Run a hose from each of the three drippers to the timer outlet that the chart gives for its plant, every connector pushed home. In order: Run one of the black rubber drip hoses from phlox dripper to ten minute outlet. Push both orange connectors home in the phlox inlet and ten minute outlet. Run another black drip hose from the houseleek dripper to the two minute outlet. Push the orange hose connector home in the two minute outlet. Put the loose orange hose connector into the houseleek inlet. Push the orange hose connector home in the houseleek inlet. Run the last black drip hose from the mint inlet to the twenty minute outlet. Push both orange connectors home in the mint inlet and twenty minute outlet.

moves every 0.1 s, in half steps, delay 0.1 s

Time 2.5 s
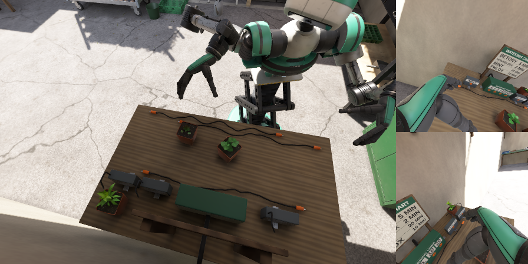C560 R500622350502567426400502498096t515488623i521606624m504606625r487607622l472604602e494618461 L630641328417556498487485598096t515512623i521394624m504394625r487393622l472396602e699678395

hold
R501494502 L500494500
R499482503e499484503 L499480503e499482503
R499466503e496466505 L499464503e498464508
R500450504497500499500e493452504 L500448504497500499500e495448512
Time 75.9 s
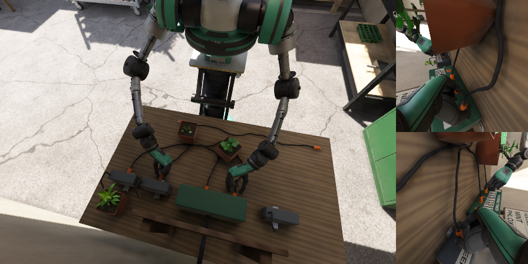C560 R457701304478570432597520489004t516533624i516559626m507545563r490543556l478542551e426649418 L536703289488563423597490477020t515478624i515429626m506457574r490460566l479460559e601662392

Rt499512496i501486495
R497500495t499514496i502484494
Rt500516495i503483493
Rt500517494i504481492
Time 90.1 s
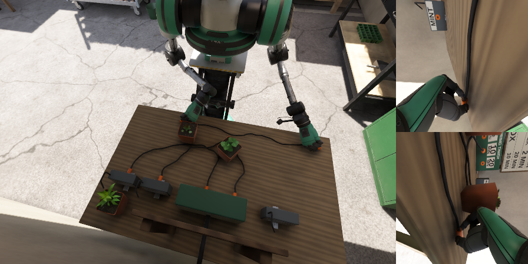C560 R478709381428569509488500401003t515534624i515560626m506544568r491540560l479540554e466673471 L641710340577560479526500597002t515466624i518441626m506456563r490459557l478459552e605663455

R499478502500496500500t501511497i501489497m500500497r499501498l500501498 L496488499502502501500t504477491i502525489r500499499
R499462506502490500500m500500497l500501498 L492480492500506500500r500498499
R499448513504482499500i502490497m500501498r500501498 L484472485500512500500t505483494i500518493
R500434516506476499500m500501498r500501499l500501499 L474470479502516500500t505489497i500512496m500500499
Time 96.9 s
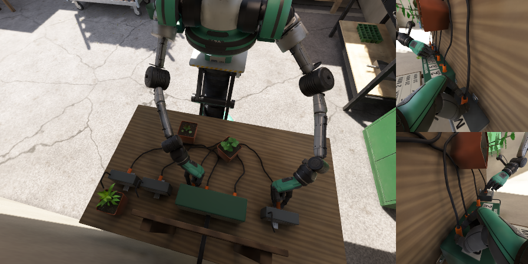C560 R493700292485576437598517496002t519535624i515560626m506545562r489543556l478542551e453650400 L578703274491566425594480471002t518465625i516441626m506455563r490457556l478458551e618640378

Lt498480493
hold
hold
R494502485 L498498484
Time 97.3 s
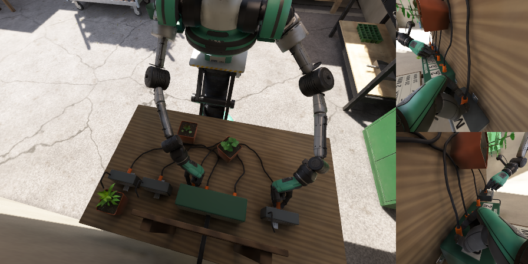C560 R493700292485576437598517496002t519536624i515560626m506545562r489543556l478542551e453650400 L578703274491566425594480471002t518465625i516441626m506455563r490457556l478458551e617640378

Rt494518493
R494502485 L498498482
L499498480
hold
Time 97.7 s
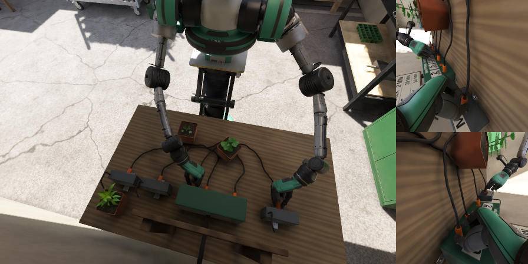C560 R493700292485576437598517496002t519536624i515560626m506545562r489543556l478542551e453650400 L578703274491566425594480471002t518465624i516441626m506455563r490457556l478458551e617640377

Rt493517493i504478491
L498500482
hold
Lt497481492
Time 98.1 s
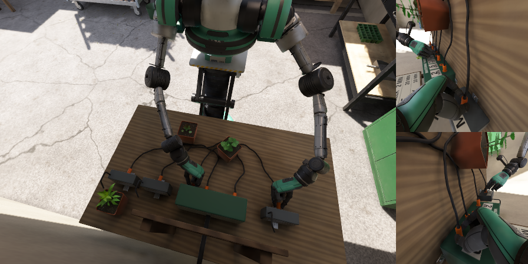C560 R493700292485576437598517496002t518536624i515560626m506545562r489543556l478542551e453650400 L578703273491566425593480471002t518465624i516441626m506455563r490457556l478458551e617640377

hold
R495504489t495511496i503487495 L498500484t498488496i502514495
R496504493t499502499i500498499 L500500490t499498500i500503499
R498504499498502500500t500499500i500501500 L500500498t500501500i500499500
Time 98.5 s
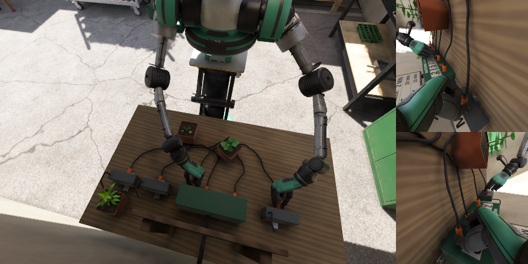C560 R493700292485576436598517496003t519535624i516561625m506545562r489543556l478542551e453650400 L578703273491566425593480471002t518465624i516440626m506455563r490457556l478458551e617640377

R499504504498508500500t500498500i499501500 L501502504t500502500i500499500
R503504514498514500500t500498500i500501500 L503502512t500502500i500499500
R508504525499518502500t500497500i500501500 L508502523t500502500i500498500
R512504534499520502500i500502500 L509502529t499505500i499494499m500501503r500502502l500501502
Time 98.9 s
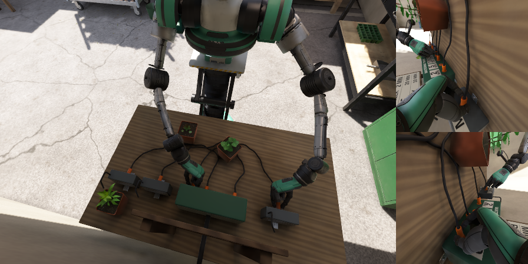C560 R493701293480575437598517490006t519533624i515563626m506545562r489543556l478542551e451652402 L578703274491566425594480471006t518468624i516438626m506455563r490457556l478458551e619640378

R512502532499520502500 L509500527t498504500i499496499m500502504r500501504l500501503
R510502522498518500500t499498500m500499503r500499502l500499502 L504500517i499498499m500501507r500502507l501503504
R504500509498510500500t498498501m500499504r500497504l501498503 L502502510l501501505
Rt498498501m500499508r500498507l501498506 Lt499500500i500501500m500500503r500500504
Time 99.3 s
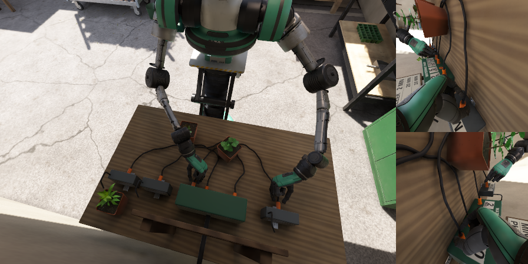C560 R495702299472574439596518477009t518531624i515565626m506544564r490542557l478541552e451657408 L580704279491565425594480471011t516472624i515434625m506457569r490459561l478461555e623639383

Rt498499500m500500505l500500504 L498500500m500500502r500500502l500500503
Rt498499500r500500504l500500503 Lm500500502r500500502
Rm500500502l500500502 Lm500500502l500500502
Rm500500502r500500502 Lm500500502
R502498500t499504500i500494500m500500504r500500502l501499502 Lt500495500i500505500m500499503r500501501
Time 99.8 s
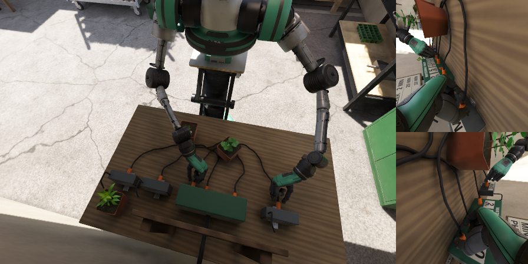C560 R494702299471574439596518477011t515529624i515566626m506544570r490541564l478540558e451657408 L580704279491565425594480471011t515472624i515434626m506457572r490459565l478461559e624639383

R504496499t500505500i501493500 L496496499
R506496499t500505500i501493500 Lt500495500i501506500
Rt500505500i501493500m500500501 L496496499t500495500i501506500
Rt500504500i500493500 Lt500496500i501506500
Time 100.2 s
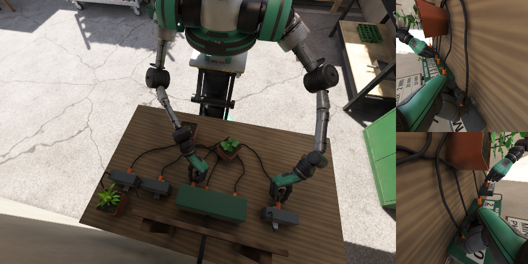C560 R495701299471574439596518477004t515533624i516559626m506544574r490540566l479539560e451657408 L579703279491565425594480471005t515467624i516439626m506456575r490460566l478461559e623639383

Rt500505500i501493499 Lt499495500i500506500
Rt500503499 Lt500495500i500501500
Rt501509497i502489496m500500499r500500499l500500499 Lt500495499i501506498m500500499
Rt501515495i502483494m500500497r500500497l501500497 Lt501489497i502513496m500500497r500499498l501500498
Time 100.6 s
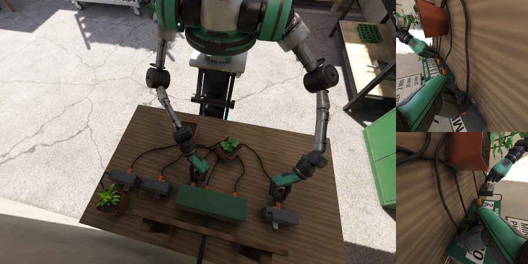C560 R495701299471574439596518477000t515535625i517555627m506544574r490540566l479539560e451657408 L579703279491565425594480471000t515463625i516443626m506456575r490460566l478461559e623639383

R500498500t501517494i503482493 L502498500t501484494i503519493r500500497
R498496500m500500497r500500497l501501497 Lm500500497r500500497l501500497
R498496499m500500497r500500497l501500497 L501496496t501484494m500500497r500500497
R497496495m500500497 L500498492m500500497r500500497l501500498
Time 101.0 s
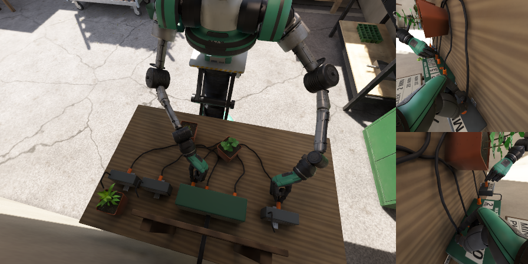C560 R495701298471574439596518477000t516536625i520553626m507544570r490540562l479539556e451657408 L580703279491565425594480471000t515463625i516445626m507456571r490460563l479461557e624639383

R497496486m500500497r500500497l500500498 L498496482m500500497r500500497l500500498
R492496477 L495496472m500500497r500500497l500500498
R490498469m500500497r500501497l500501498 L493494465
R488500466 L492496461m500500497r500499497l500499498
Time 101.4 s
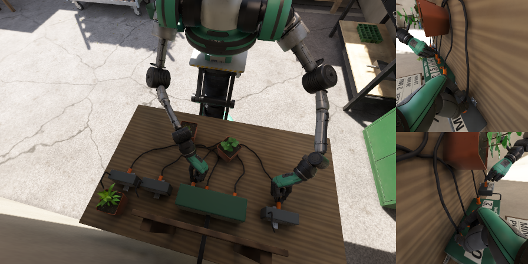C560 R495700298471574439596518477000t518536624i521554626m507544567r490540559l479540554e452656406 L580703278491566425594480471000t517462625i516445626m507456567r490460559l479461554e622640381

R488502468m500500497r500501498l500501498
Lm500500497l500499498
hold
Rt497515495m500501499r500501499l500501499 Lm500499498r500499499l500499499
hold
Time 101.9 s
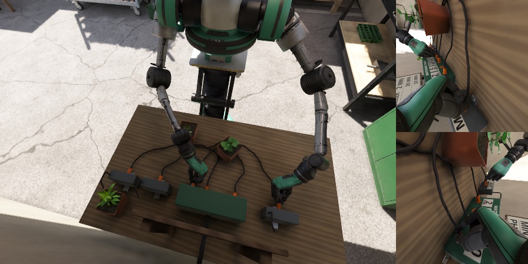C560 R494700296471574439596518477000t519537624i522554627m507544564r490541557l478541551e453655405 L579703277491566426593480470000t519462625i516445626m507456564r490459557l478459552e620640380

R495502487 L498498482e503494497
R497502495 L501500494r499499499
R499502502 L500502502
R499502506 L502500508
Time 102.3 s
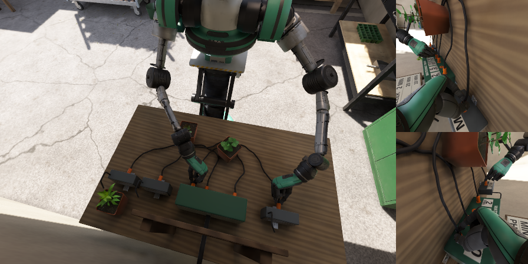C560 R494700296471574439596518477000t519537624i522554627m507545563r490542556l478542551e452655405 L579703277491566425593480471000t518462625i516445626m507455563r490458556l478459551e621639380

R499502506 L500500508
Rt498514496i497484494r499501499 L499500506
Rt498509498i497488496
Rt499508498i499489496r500501500l500500501
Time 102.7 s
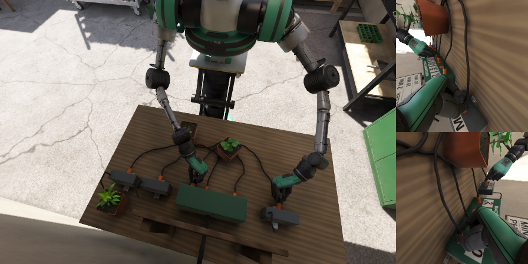C560 R494701297471574439596518477000t515537625i517555626m507545563r490542556l478542551e451656407 L579703278491565425594480471000t516463625i516445626m507455563r490458556l478459551e623639382

Rt501511497i502487496
R500498500t501514496i502485495
R501498504t501516495i502484494l501500500
R502500508t501517494i503483493
Ri503482493
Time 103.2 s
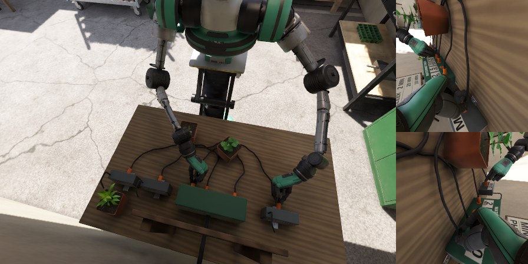C560 R495700297471574439596518477000t515535625i516553626m507545563r490543556l478542551e451656407 L579703278491565425594480471000t516463625i516445626m507455563r490458556l478459551e623639382

Rt502517494
hold
Ri496483493
hold
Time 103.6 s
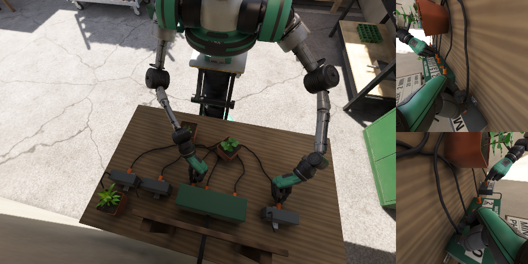C560 R494700297471573438596518477000t516536625i525552626m507545563r490543556l478542551e451657407 L579703278491565425594480471000t516463625i516445626m507455563r490458556l478459551e623639382

Le499506506
Ri494486494 Le492520510
Le487530514
Le483534514
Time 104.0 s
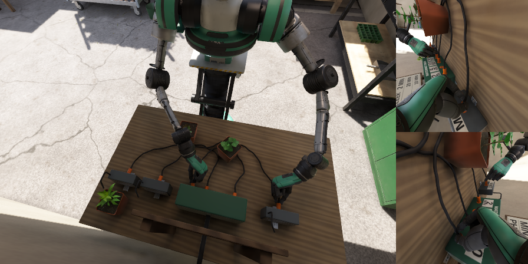C560 R494700297471573438595518476000t516535625i525551626m507545563r490543556l478542551e451657407 L579703278491565425594480471000t516463625i516445626m507455563r490458556l478459551e622640383

Ri496485493 Le479534515
Ri496484493 Le477534514
Lr500499500e472534513
Rt500514495i493488495m500500501 Lt500487495i502514495m500500501r500500501e476530510
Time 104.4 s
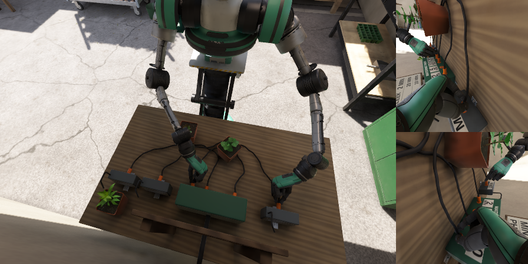C560 R494700297471573438595518476000t516536625i526551626m507545563r490543556l478542551e451657407 L579703278491565425594480471000t516463625i516445626m507455563r490458556l478459551e618647385

R504500507t500503498i491500499m500499505r500499502l501498502 L501500506t500499498i501501498m500501505r500502503l501502502
R506498507t500491499i493513500m500499509r500499505l500499504 L501498506t499511499i499488499m500501509r500502506l500501504
R503492503t501487500i497518500m500501507r500498508l501498507 L501494506t500514500i499484500m500501509l501502507
R502484508t501486500i496519498m500500506l500499506 L502488508t500514500i499484500
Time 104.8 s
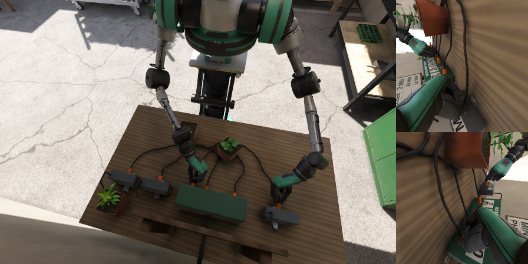C560 R495701298471574439596518477000t514534624i518555626m507544568r490542559l479540553e451657407 L579703278491565425594480471001t515465624i516443625m507456568r490459559l478460553e615651386

R497474511496500501500t500493500i497510499r500499504 L503484512498500500500t500507500i499493500m500500503r500500502l501501504
R491460521492498500500t500498500l500500502 L503478520497500503500t500502500r500500502e517506527
R480446529487498499500r500499501 L503470530495500505500i500501500r500500502
R471430542485498499500 L508462541496500507500r500500502
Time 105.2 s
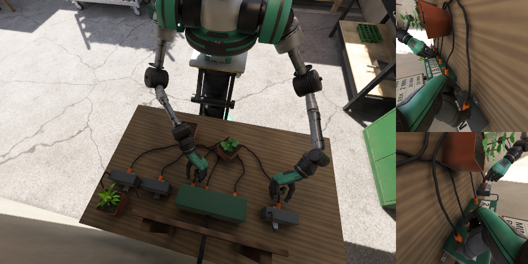C560 R494696300471572437596518477021t515522624i515572625m507544574r490541565l479539559e448657410 L580700280490564424594480472021t515478624i515428625m507456574r490459563l479461559e617651389

R461420551484498500500r500500501 L512458551494498508500r500500502
R454414557484498500500i500499500 L512458557494498508500
R450414556485498499500 L512458559494498508500
R448416556487498499500 L514458556496498507500
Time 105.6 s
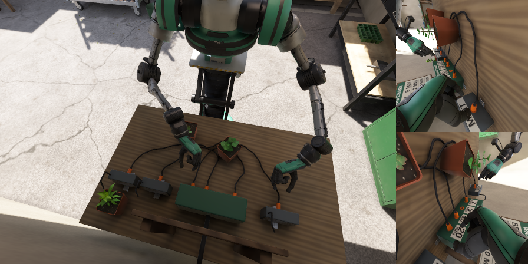C560 R488681309473565429596514477021t515522624i515572625m507544574r490540566l479539560e437658419 L582692290488561422595484473020t515478624i515429625m507456574r490460566l479461560e625651400

R446416556489498498500 L516462556496498507500
R449422554491498498500 L513466554497498505500
R454428548494500499500 L512468551497498505500
R462444538496500499500 L509474539499498504500
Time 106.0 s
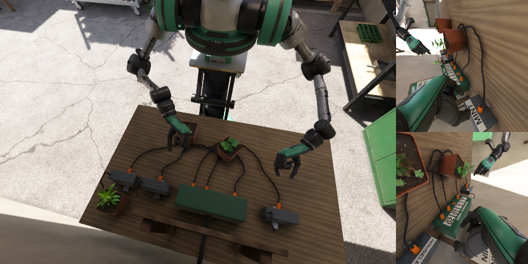C560 R478664321475559423597511477020t515522624i515571625m507544574r490540566l479539560e424654430 L585684301487558420596487475020t515478624i515429625m507456574r490460566l479461560e633648412

R470456528496500499500 L509480529
R480474517 L506488517
hold
R498496500 L500500502
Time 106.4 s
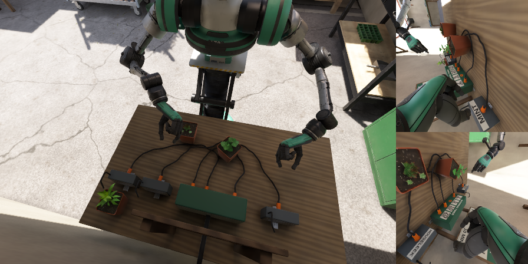C560 R471655327476557422597510477020t515522624i515571625m507544574r490540566l479539560e417650436 L586680307487557419597489476020t515478624i515429625m507456574r490460566l479461560e635646419

hold
hold
hold
hold
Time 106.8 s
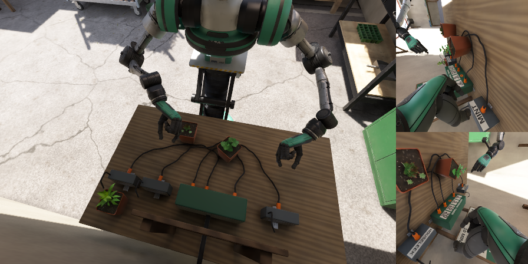C560 R471655327476557422597510477020t515522624i515571625m507544574r490540566l479539560e417650436 L586680308487557419597489476020t515478624i515429625m507456574r490460566l479461560e635646419

hold
hold
hold
hold
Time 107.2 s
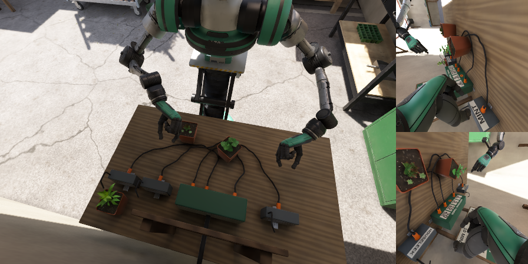C560 R471655327475557422597510477020t515522624i515571625m507544574r490540566l479539560e417650436 L586680308487557419597489476020t515478624i515429625m507456574r490460566l479461560e635646419

hold
hold
hold
hold
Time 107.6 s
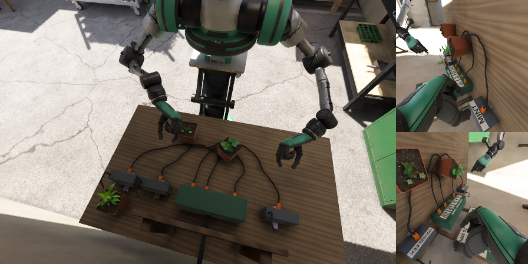C560 R471655327475557422597510477020t515522624i515571625m507544574r490540566l479539560e417650436 L586680308487557419597489476020t515478624i515429625m507456574r490460566l479461560e635646419

done
